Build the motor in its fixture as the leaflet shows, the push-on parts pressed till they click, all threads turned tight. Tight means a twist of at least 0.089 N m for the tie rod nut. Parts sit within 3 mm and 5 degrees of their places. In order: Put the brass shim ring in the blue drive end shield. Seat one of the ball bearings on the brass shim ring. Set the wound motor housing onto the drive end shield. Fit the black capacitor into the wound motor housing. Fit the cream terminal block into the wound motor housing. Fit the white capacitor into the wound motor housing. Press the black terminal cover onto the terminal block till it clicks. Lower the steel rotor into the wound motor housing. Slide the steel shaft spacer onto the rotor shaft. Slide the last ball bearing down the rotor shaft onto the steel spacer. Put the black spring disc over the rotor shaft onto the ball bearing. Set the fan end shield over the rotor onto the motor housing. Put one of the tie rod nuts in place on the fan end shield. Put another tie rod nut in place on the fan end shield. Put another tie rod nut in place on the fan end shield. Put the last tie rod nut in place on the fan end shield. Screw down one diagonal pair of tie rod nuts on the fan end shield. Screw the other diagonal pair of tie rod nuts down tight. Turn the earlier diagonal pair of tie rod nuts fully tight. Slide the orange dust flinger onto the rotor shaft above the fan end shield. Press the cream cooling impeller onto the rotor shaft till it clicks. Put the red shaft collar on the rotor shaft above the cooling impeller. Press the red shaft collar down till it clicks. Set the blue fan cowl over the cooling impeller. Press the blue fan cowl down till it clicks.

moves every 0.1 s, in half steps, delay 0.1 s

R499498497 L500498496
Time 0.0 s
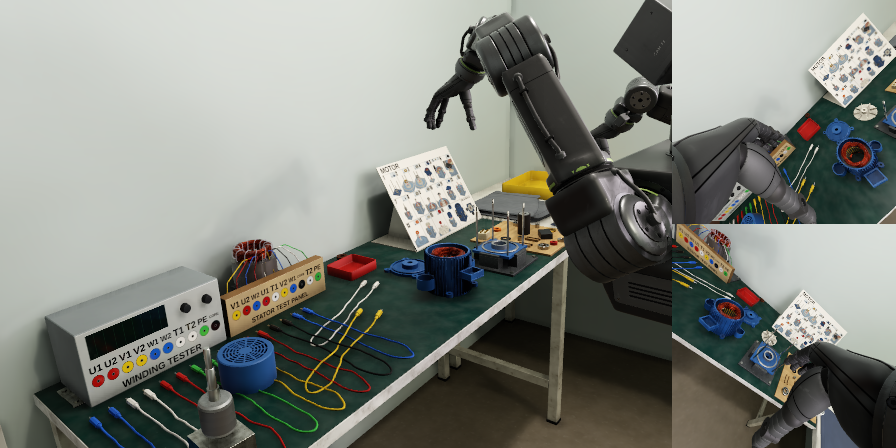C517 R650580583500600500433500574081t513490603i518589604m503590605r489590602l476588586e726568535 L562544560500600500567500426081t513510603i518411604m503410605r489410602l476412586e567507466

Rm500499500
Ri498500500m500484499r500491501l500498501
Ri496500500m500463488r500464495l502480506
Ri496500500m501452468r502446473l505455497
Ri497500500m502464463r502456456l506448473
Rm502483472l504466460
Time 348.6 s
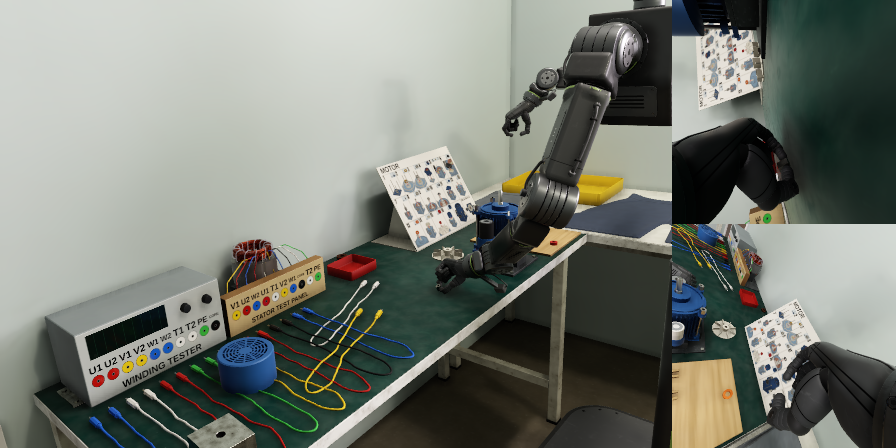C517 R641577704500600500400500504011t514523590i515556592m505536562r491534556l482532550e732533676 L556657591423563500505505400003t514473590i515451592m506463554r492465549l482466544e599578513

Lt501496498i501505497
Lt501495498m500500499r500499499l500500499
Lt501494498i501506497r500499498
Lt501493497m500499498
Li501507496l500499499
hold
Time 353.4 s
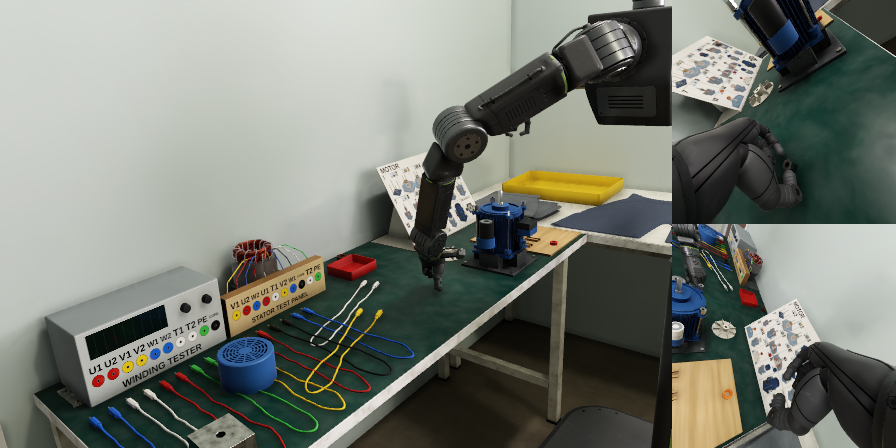C517 R641577704500600500400500504011t514523590i515556592m505536562r491534556l482532550e733533676 L557655590500600501471501404012t515478590i514443591m506464562r492466555l482467550e561546537

L500510500498532499500
L500516500497520501500t499500500e516524521
L501514498
L501508498
hold
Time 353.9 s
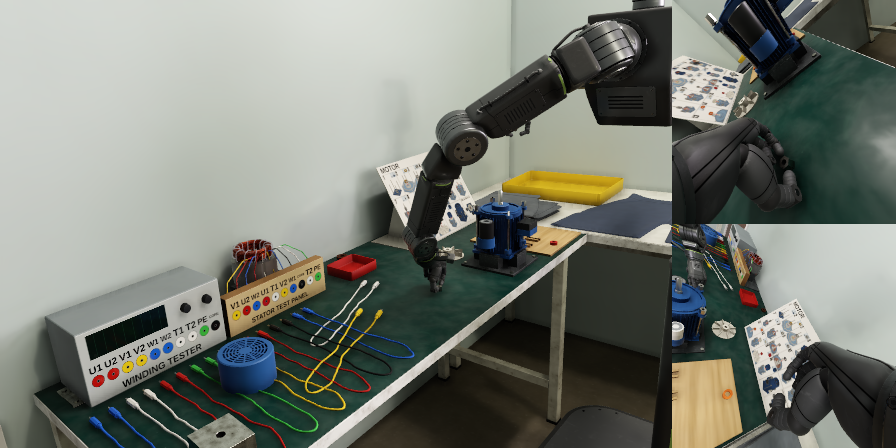C517 R641577704500600500400500504011t514523590i515556592m505536562r491534556l482532550e733533676 L556657591500600500454500411012t514478590i514443591m506464562r492466555l482467550e563548543

hold
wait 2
Lt500497500i500502500
Lt501495500i501505500
hold
Li500505500
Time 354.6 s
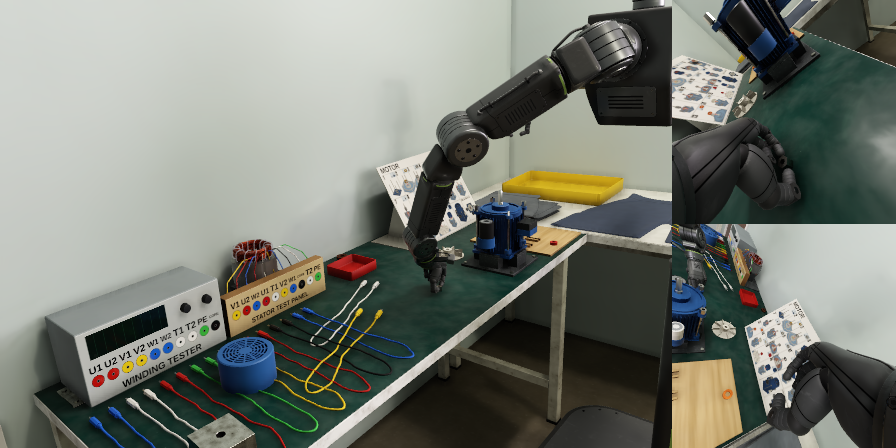C517 R641577704500600500400500504011t514523590i515556592m505536562r491534556l482532550e733533676 L556658590500600500454500411008t514475590i515446591m506464562r492466555l482467550e564549543

Li500504500
Lt500499500i500504500
Lt500498500i501505500
Lt500501500i500501500
Lt500498498i501503498m500500499r500500499l500500499
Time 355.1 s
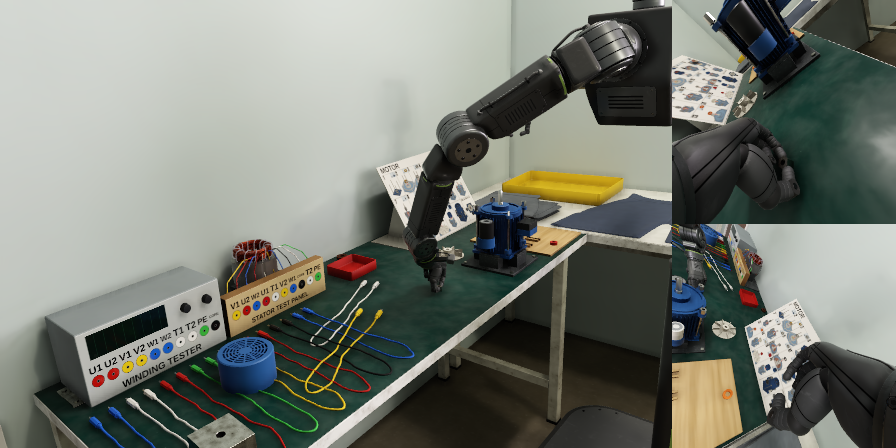C517 R641577704500600500400500504011t514523590i515556592m505536562r491534556l482532550e733533676 L556658590500600500454500411003t515473591i515451592m506464562r492466555l482467550e564549543

Lt501494497i501505497m500500497r500500497l500500498
L501498498t501493497i501506497l501500498
L501490498t501492497i501507497m500500497l501500498
L501482498m500500497r500500498l501499498
L501474498r500500498l500500498
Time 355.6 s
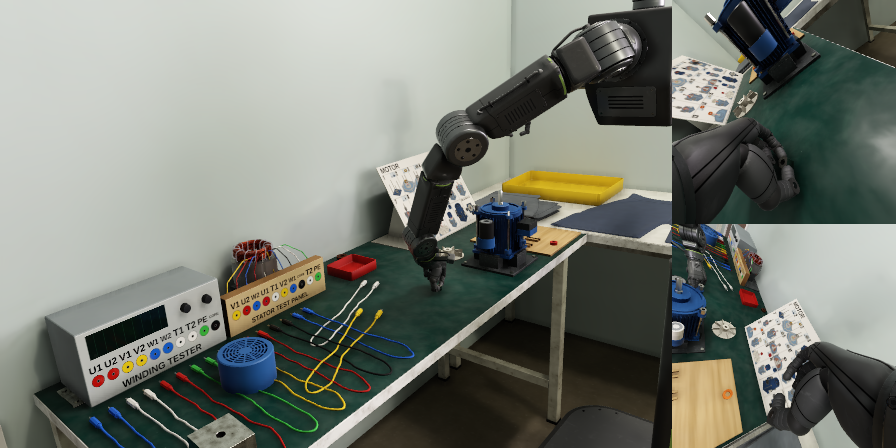C517 R641577704500600500400500504011t514523590i515556592m505536562r491534556l482532550e733533676 L556657590500600500454500411003t515473590i515451591m506464559r492466552l483467547e563549543

L503470499m500500497r500500498l500500498
L509460500504494502500r500500498l500500498
L521456502507488504500
L541458507512476508500m500500498r500500498l500499498
L562462510517468511500
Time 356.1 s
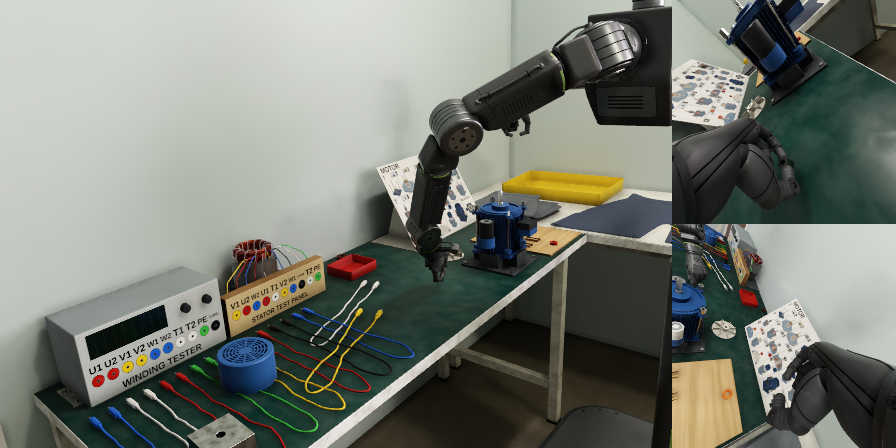C517 R641577704500600500400500504011t514523590i515556592m505536562r491534556l482532550e733533676 L558650591498600502458501409003t515473590i515451592m506464555r492466550l482467545e560542538

L581456508517462511500
L589444504514460507500m500499499r500499499l500499499
L592426498511462501500
L591412496508464497500
L589404497503464495500e531508428
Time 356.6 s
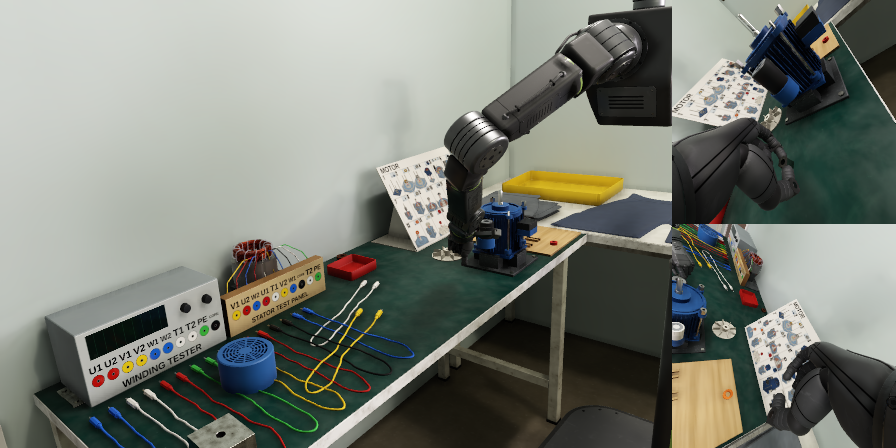C517 R641577703500600500400500504011t514523590i515556592m505536562r491534556l482532550e733533676 L576639593492599510483508402003t515473590i515451592m506463553r492466548l482465543e564547514

L587400500500466491500i501508496m500499499r499499499e518500453
L586398506498468490500e509498478
L586398515495470488500
L583398527492474489500
L579400543491480491500
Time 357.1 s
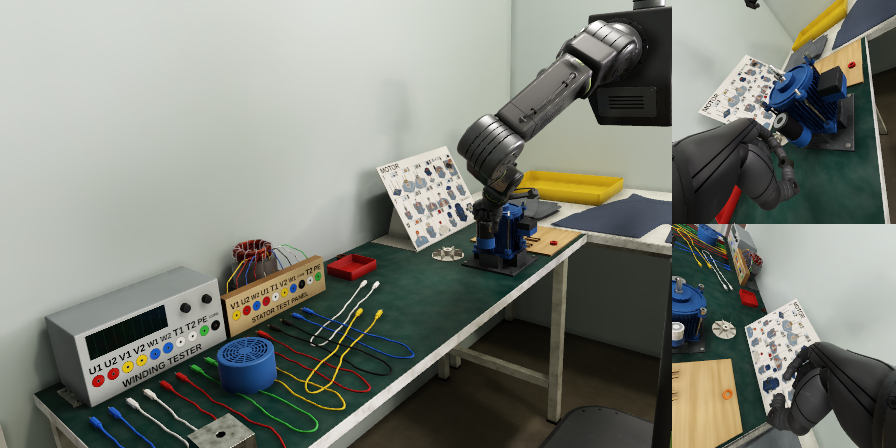C517 R641577703500600500400500504011t514523590i515556592m505536562r491534556l482532550e732533676 L594617595496600507508507401004t515473590i515451592m506462552r491465547l482465543e569547504

L572408562492492494500
L562418577494502495500
L551438583493510496500
L539460579495512497500e493516606
L526500557496510498500e502514574
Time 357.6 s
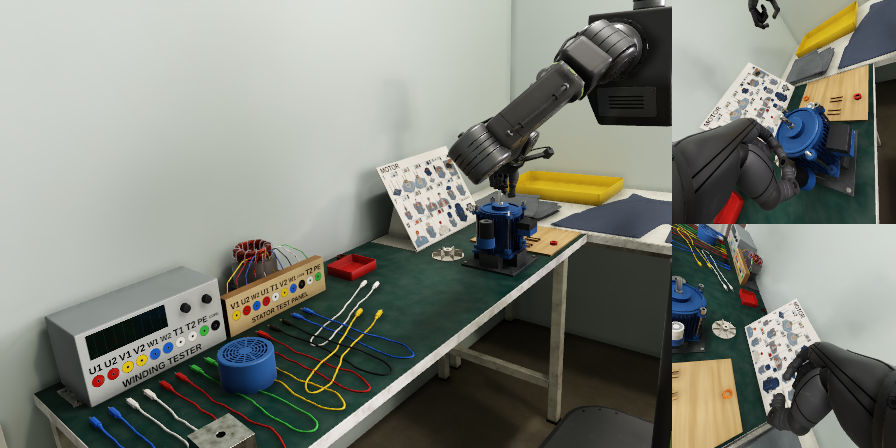C517 R641577704501600500400501504011t514523590i515556592m505536562r491534556l482532550e732533676 L607600609500600501511501401004t515473590i515451592m506462552r491465547l482465543e567554520

L516536532e509518536
L505562512e516522508
L502568501
L502550496
hold
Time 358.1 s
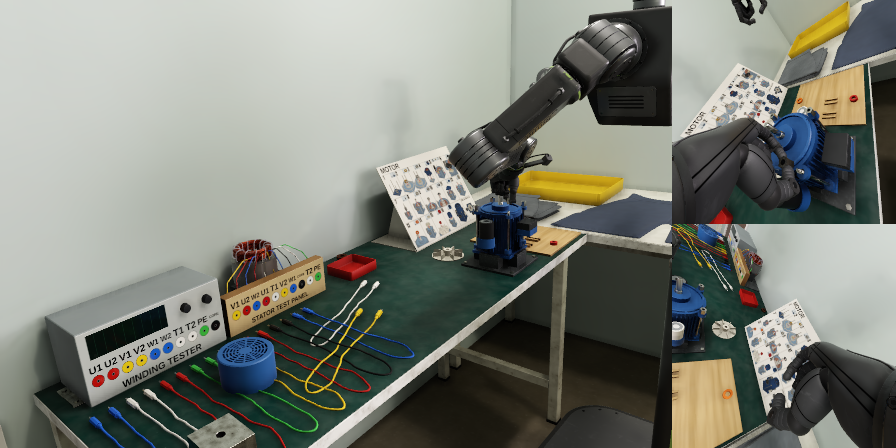C517 R641577704500600500400500504011t514523590i515556592m505536562r491534556l482532550e733533676 L610608615500600499507499400004t515473590i515451592m506462552r491465547l482465543e569558529

L501508498
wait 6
L499500497
hold
hold
L497506496504500502500
L495512497505500504500
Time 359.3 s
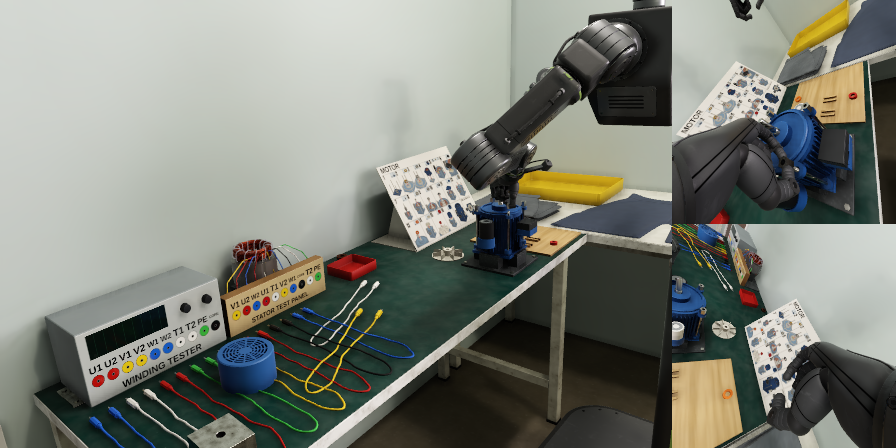C517 R641577704500600500400500504011t514523590i515556592m505536562r491534556l482532550e732533676 L609611615500600500507500400004t515473590i515451592m506462552r491465547l482465543e570559529

L495516497
L498514499
L501510498
hold
hold
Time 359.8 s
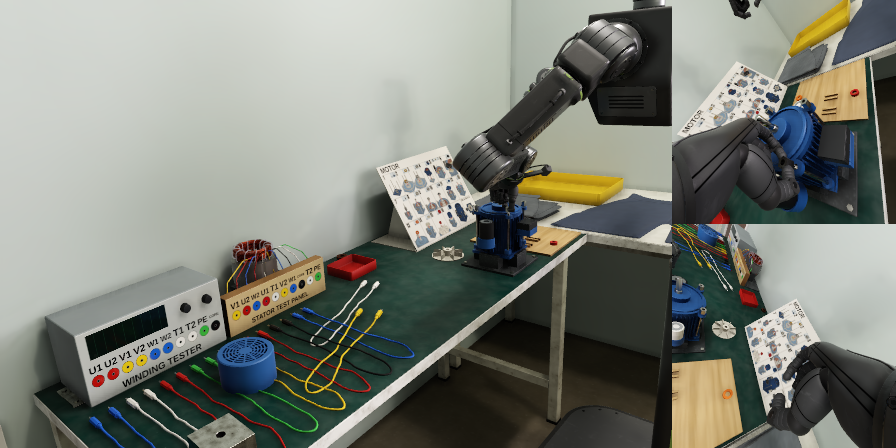C517 R641577704500600500400500504011t514523590i515556592m505536562r491534556l482532550e732533676 L609614615498600502507502400004t515473590i515451592m506462552r491465547l482465543e571560528

hold
hold
L499506497
L499512497500508500500
L501512498500546500500
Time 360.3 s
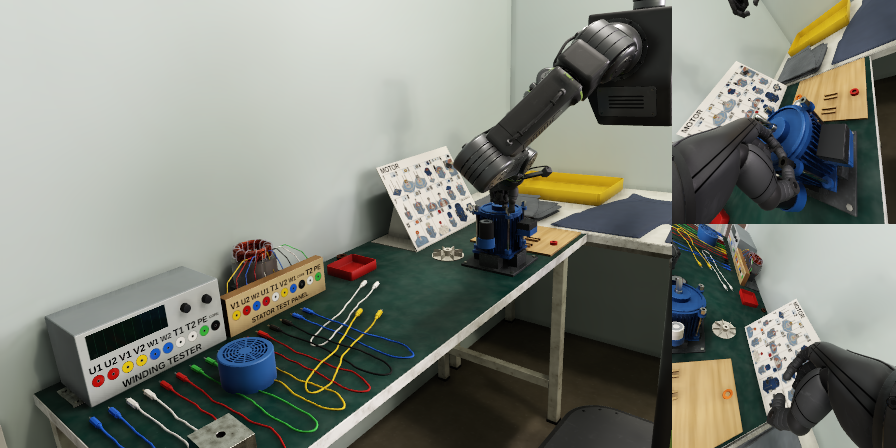C517 R641577704500600500400500504011t514523590i515556592m505536562r491534556l482532550e732533676 L609614615498600502507502400004t515473590i515451592m506462552r491465547l482465543e571560528

L503506499500590500500e445426535
L504504497500618500500
L504502497499624497500
L499500497501620498500
L496496500500612500500
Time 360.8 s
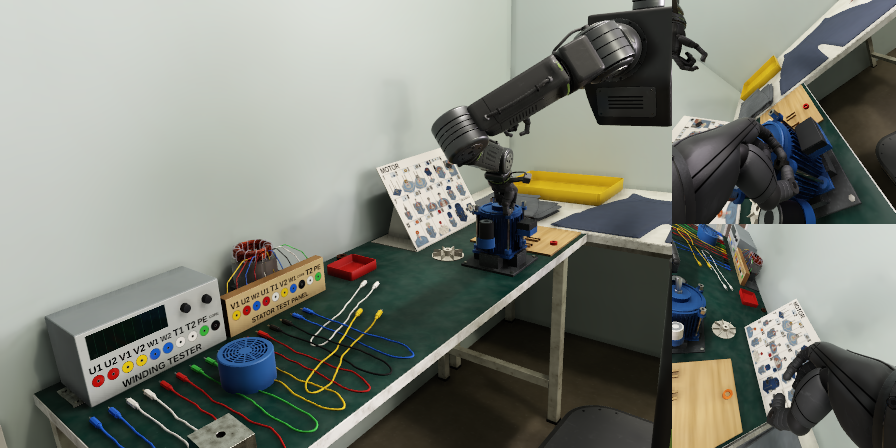C517 R640578704501600500400501504011t514523590i515556592m505536562r491534556l482532550e732533676 L610616615500600501442501418003t515472590i515452591m506462552r491465547l482465543e561546536

L494492504502598501500
L496488505503568499500
L496486505502538496500
L496486503t498495498i502507495r500499500
hold
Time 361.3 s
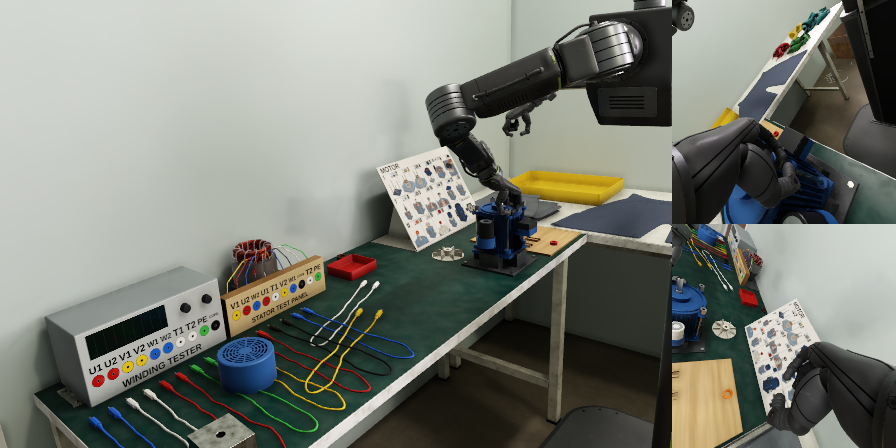C517 R641577703500600500400500504011t514523590i515556592m505536562r491534556l482532550e732533676 L610616615500600502408501460001t517470590i515453592m506462552r491465547l482465543e559535550

hold
hold
hold
Li500508494
Lt499498499i500504498
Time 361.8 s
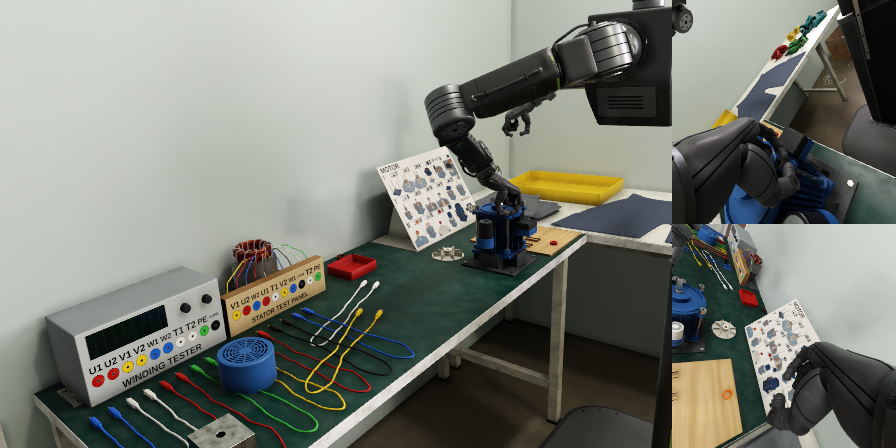C517 R641577704500600500400500504011t514523590i515556592m505536562r491534556l482532550e733533676 L609616615500600502408501461001t517471591i517453592m506462552r491464547l482465543e559535550

Lt501500500i501500500
Lt501501500i501499500
Lt500502499i501498499
Lt499502499i500498499
Lt499503499i500497499
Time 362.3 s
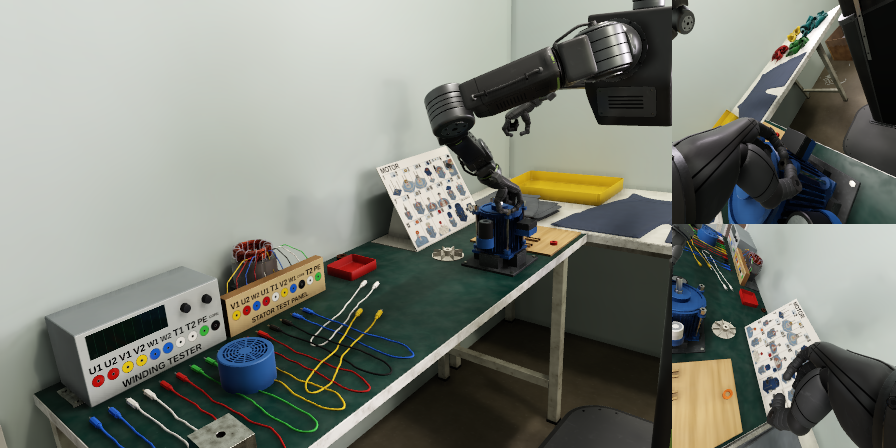C517 R641577704500600500400500504011t514523590i515556592m505536562r491534556l482532550e733533676 L609615616501600502408501461004t518473591i517451593m506462552r491464547l482465543e559535550

Lt498505499i499494499m500501504r500500502l500502502
Lt497505500i498495500m500501505r500500503l500501504
Lt497503500r500501503
L501498498t498499500i498499500m500500505r500502505l500500502
L501480498m500500505r500501503l500500501
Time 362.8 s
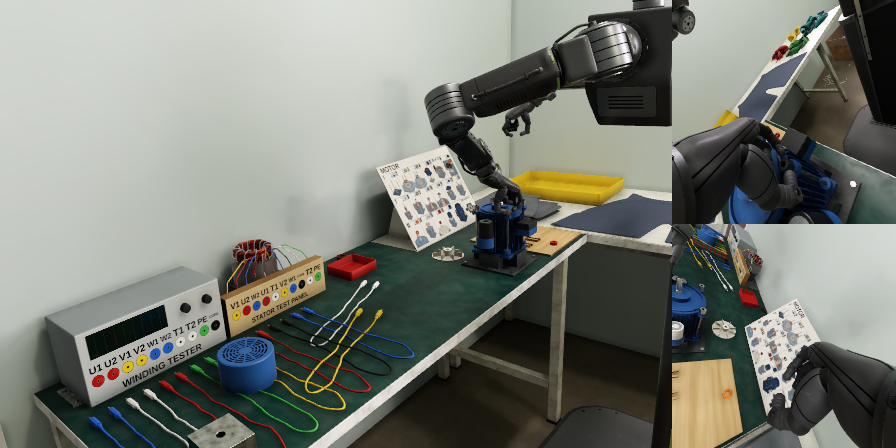C517 R641578704500600500400500504011t514523590i515556592m505536562r491534556l482532550e733533676 L610615616501600502408501461012t515479590i515445592m506463557r491465550l482466546e559535550

L501450498t500498500r500500503l500500501
L499424497r500500502
L500414496l501500501e484450488
L502430496m500500501l501500501e488460492
L502458496r500500501l500500501e493474496
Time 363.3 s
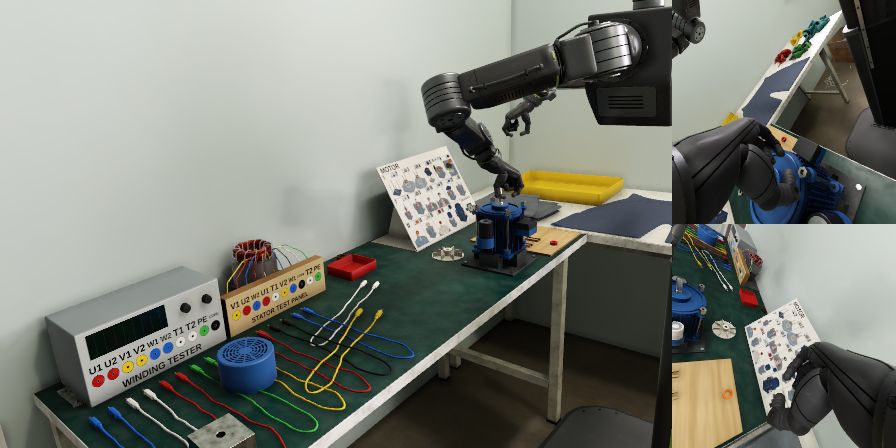C517 R641577704500600500400500504011t514523590i515556592m505536562r491534556l482532550e733533676 L609603616500600502408501461010t514477590i514445592m506463562r491466554l482467548e557529549

Ll500500501
Lr500501501l500500501
Ll500500501
hold
B501501499
Ll501500501 B507505494
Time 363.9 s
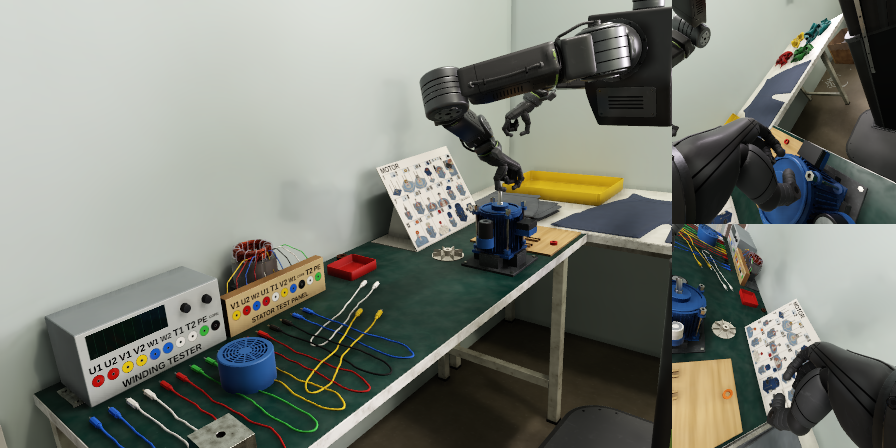C517 R641577704500600500400500504011t514523590i515556592m505536562r491534556l482532550e733533676 L610599616501600502408501461010t514476590i514445592m506463562r492467556l482467549e556526548

B518511486
B530518477
B539523469
L490502502 B546527464
B549529462
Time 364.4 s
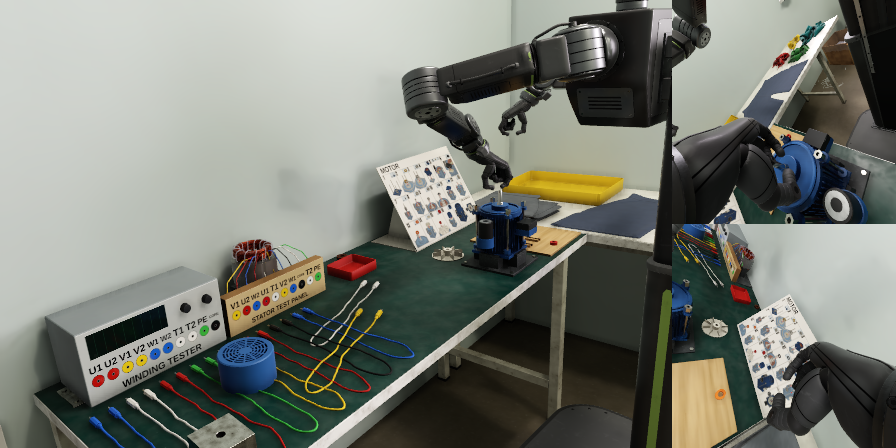C517 R638577708500600500401500511011t514523590i515556592m505536562r491534556l482532550e726533675 L601599623500600502406501467010t514476590i514445592m506463562r492467556l482467550e542526559

B549529462
B545526465
B537522470
B527517478
B516510487
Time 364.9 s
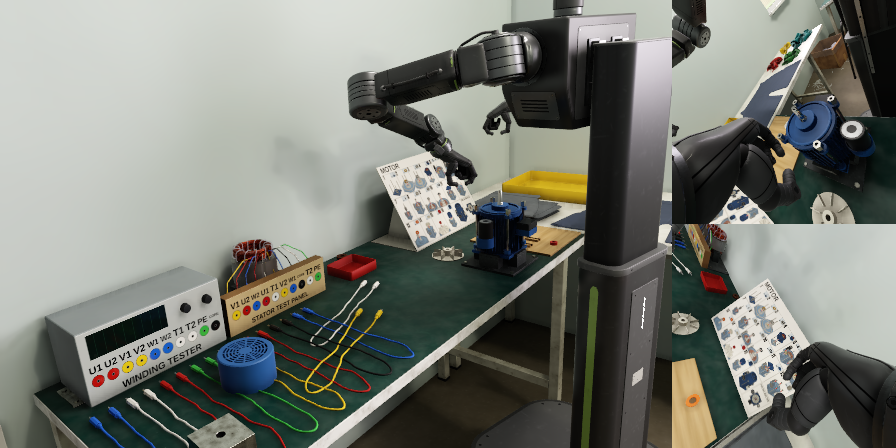C517 R629578721501600500403501524011t514523590i515556592m505536562r491534556l482532550e715533675 L581600641501600501402502480010t514476590i514445592m506463562r492467556l482467550e516525585

hold
hold
hold
hold
hold
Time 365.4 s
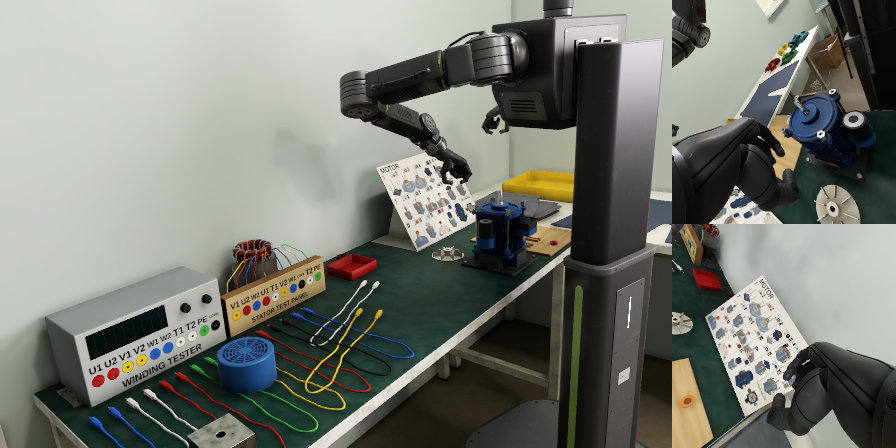C517 R630577722500600500404500526011t514523590i515556592m505536562r491534556l482532550e713532675 L580599643501600502402501482010t514476590i514445592m506463562r492467556l482467550e512525589

hold
hold
hold
hold
hold
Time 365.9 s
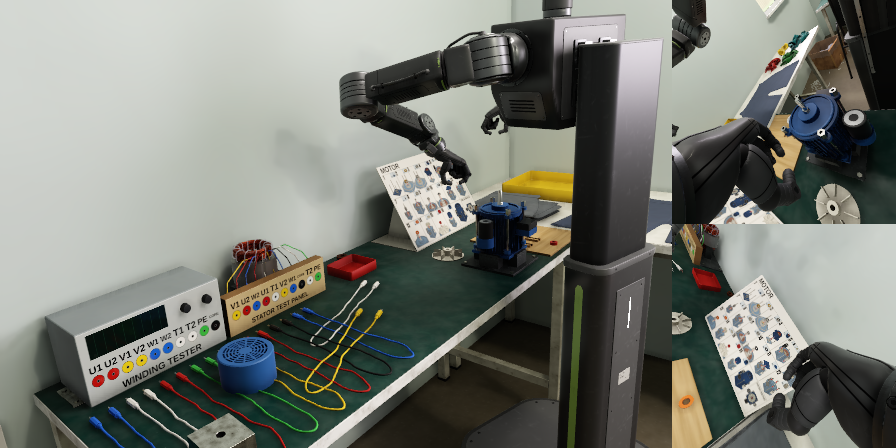C517 R629578722501600500404501526011t514523590i515556592m505536562r491534556l482532550e712533675 L579599644501600502402501482010t514476590i514445592m506463562r492467556l482467550e512526590

hold
hold
R497502483500484500500 L501502494500484500500
R496504467500470500500 L505506489502468501500
R495506455498458499500 L508510484502456501500
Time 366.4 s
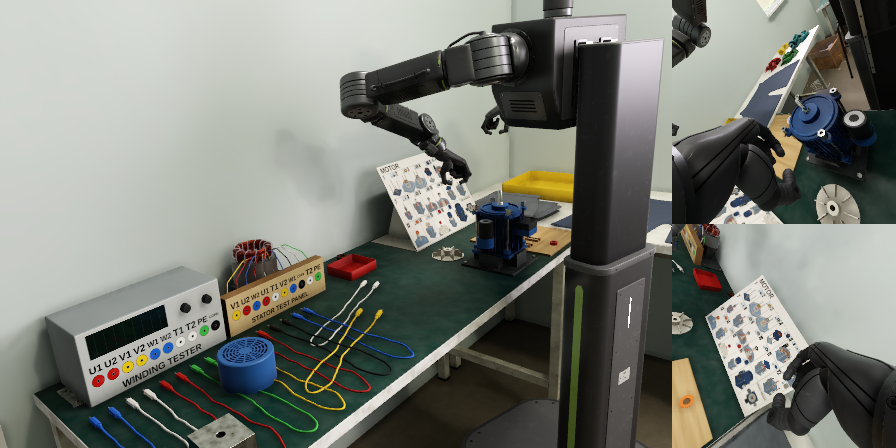C517 R629578722501600500403501524011t514523590i515556592m505536562r491534556l482532550e712533675 L579599644501600501402501480010t514476590i514445592m506463562r492467556l482467550e512525589

R495506451496454498500 L509510482503452499500
R493508450496452500500 L511510481503450499500
R493508450496452500500 L511508481504450497500
R494510448496452500500 L513508482505450498500
R494510444494454499500 L512508484505450498500
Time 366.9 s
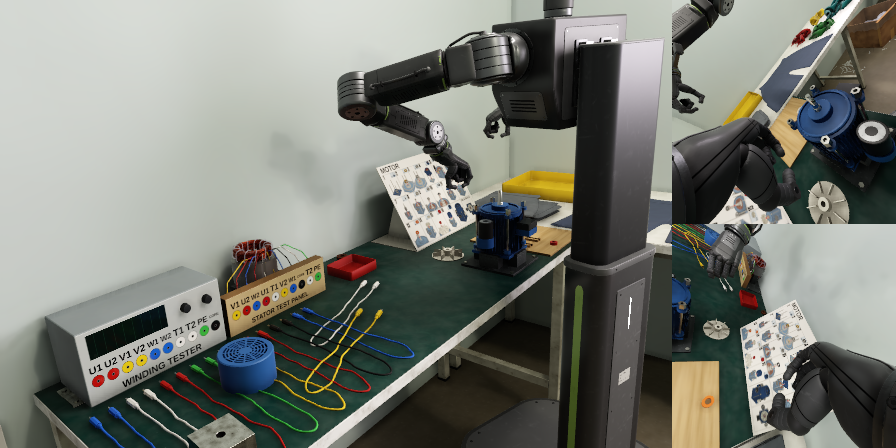C517 R628579712501600498400501492011t514523590i515556592m505536562r491534556l482532550e711534675 L581602641500600503414501449010t514476590i514445592m506463562r492467556l482467550e510527584

R495512437494454499500 L512510484505450498500
R493514432496454500500 L511510483505450498500
R492514429496452500500e489510504 L511510483505450498500
R494516426497452501500e490500506 L511510483504450500500
R493516423496452503500e489496508 L513510482504450500500
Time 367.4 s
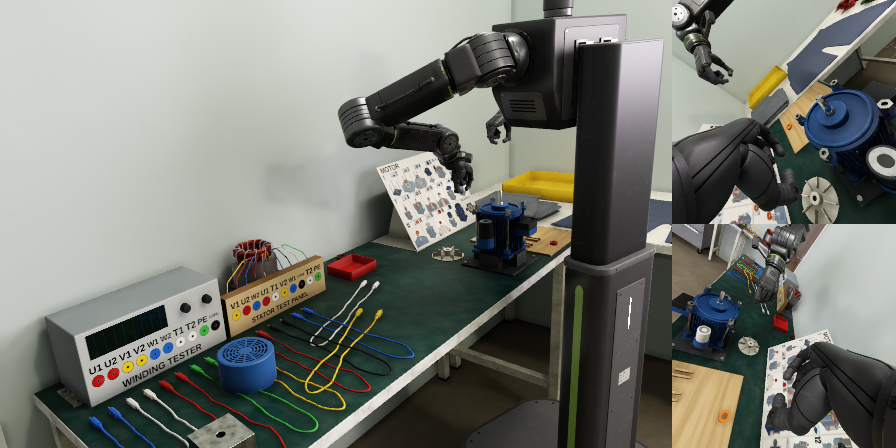C517 R627582701502600496407500462011t514523590i515556592m505536562r491534556l482532550e709537676 L583604638500600505435504424010t514476590i514445592m506463562r492467556l482467550e511542573

R493518419496454503500e491494509 L515512483505450498500
R493520414496454503500e488496510 L515512483505450498500
R493520414497454501500e486498511 L515512483504450497500
R494520412496454503500e481502511 L514510485504450497500
R494520412496454503500e479504512 L514508485504450497500
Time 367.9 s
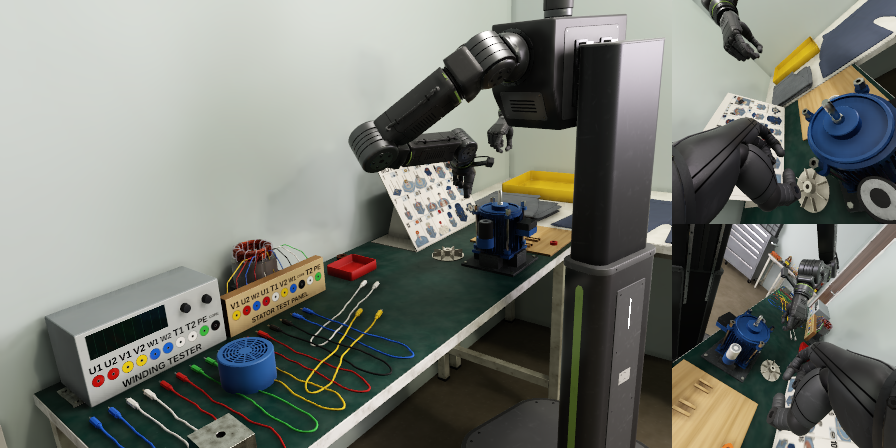C517 R625587683503600495428498430011t514523590i515556592m505536562r491534556l482532550e707536678 L586606634498600508470507405010t514476590i514445592m506463562r492467556l482467550e518555566

R495520411496452503500e476506513 L513506486504450497500
R496520413496454503500e470502516 L513504486504452497500
R496520418496456503500e467500517 L512502488504454497500e553556482
R497520425496460503500e467502517 L515500492504458497500e598584432
R498520428496460503500e463506516 L510504494504460497500e643600390
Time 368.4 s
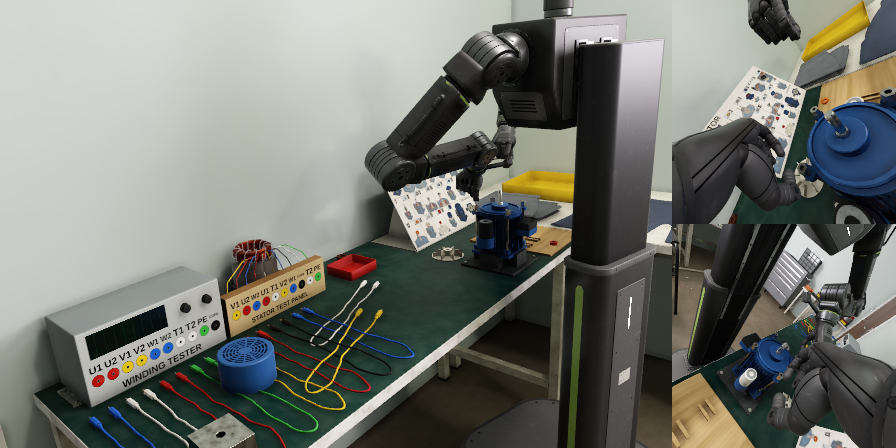C517 R624591665503600493456495410011t514523590i515556592m505536562r491534556l482532550e702536680 L589608632498600509506509401010t514476590i514445592m506463562r492467556l482467550e527566563

R498520426496458503500e458504517 L504514491503458499500e661588380
R499522424496456503500e452502521 L499520488502464501500e633558409
R499522424496454503500e444498524 L498516490501476503500
R499524428496454503500e441502520
R499526433496452503500e441510516
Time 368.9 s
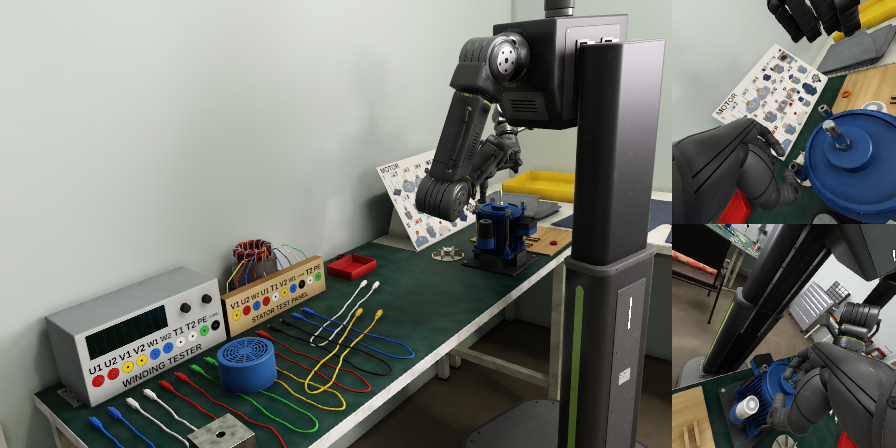C517 R624596649503600492486492401011t514523590i515556592m505536562r491534556l482532550e694537684 L591610631497599510532510406010t514476590i514445592m506463562r492467556l482467550e553581545

R501530434496452505500e438510514
R505538436496454505500e430506515
R505546444498458504500e430508510
R505558458498464504500e438518503
R502552472499474502500e457524497
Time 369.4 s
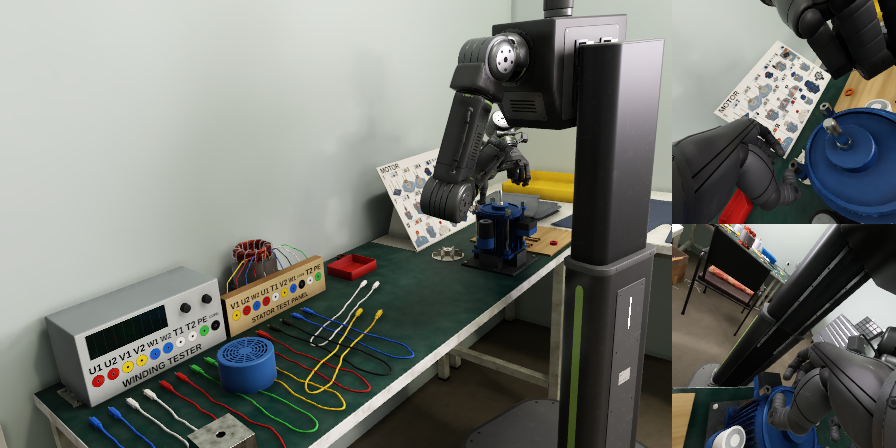C517 R624603636503599490520490403011t514523590i515556592m505536562r491534556l482532550e680538687 L591610631496599510533511406010t514476590i514445592m506463562r492467556l482467550e555582544

R501534485499484502500
hold
R502502496
hold
hold
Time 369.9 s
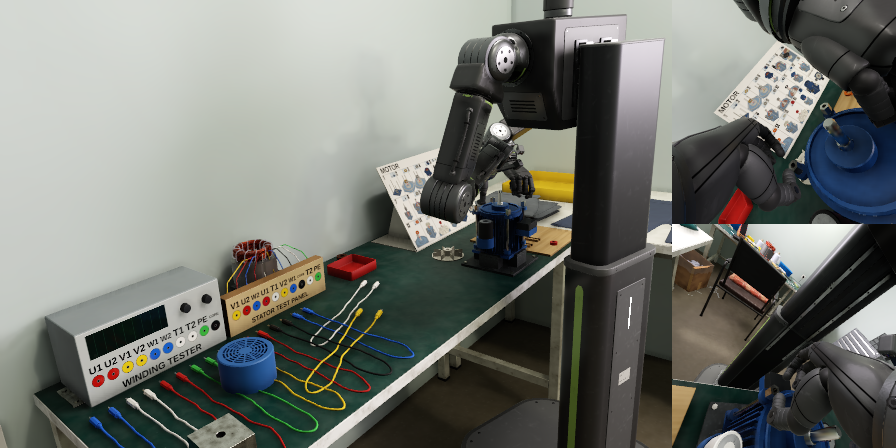C517 R625610633504599490532490406011t514523590i515556592m505536562r491534556l482532550e674542687 L591610631496599510533511406010t514476590i514445592m506463562r492467556l482467550e555582545

hold
hold
R502510501500502500500t500501500i500499500 L501510498e505500494
R502522501 L500520500e512500488
R503528499 L500528500498500499500e519502485
R503528499 L501528498e519502485
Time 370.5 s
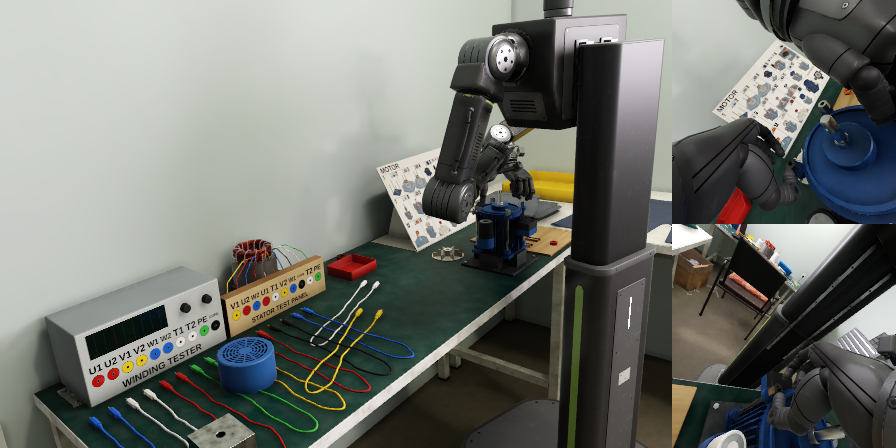C517 R625612633503599490531490406010t514524590i515555592m505536562r491534556l482532550e674542687 L590612631496599510533511406010t514476590i514445592m506463562r492467556l482467550e555582544

R501518498 L501520498e512502488
R501510498 L501510498
hold
hold
hold
hold
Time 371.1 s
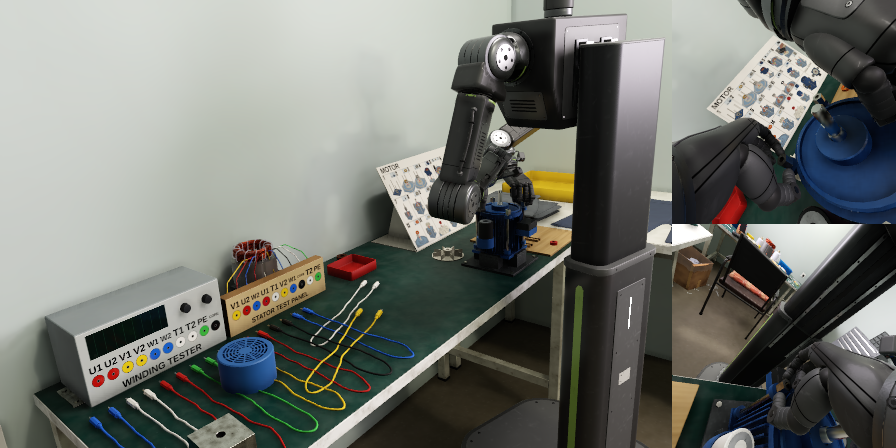C517 R625616633503599490531490406009t514524590i515555592m505536562r491534556l482532550e674544686 L591616631497600509533510406010t514476590i514445592m506463562r492467556l482467550e558582542

hold
hold
L503498499
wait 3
R499498497t500502500i500497500 Lt500498500i500503500
R497498496500502500500t500504500i500495500 L498500499t500495500i500505500e509502491
Ri500495500 L498500499501502498500i501505500e515502487
R499500497500510500500t500503500i500494500 L500500500500510500500i501505500e506500487
